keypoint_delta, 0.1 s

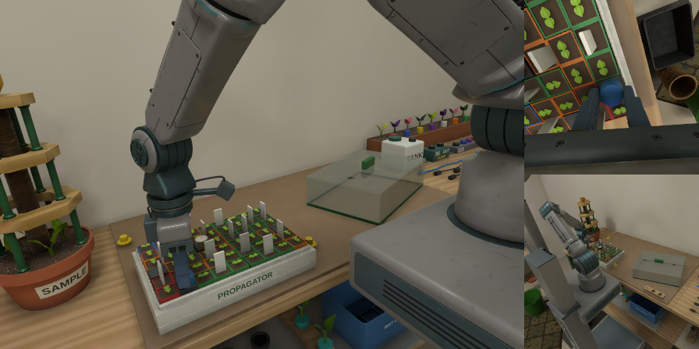R -158 338 472, -1 100 1, 26 1 -97, 29. Camera 1206, -2 34 94, 100 7 0

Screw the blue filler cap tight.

R500499499524501495478501507
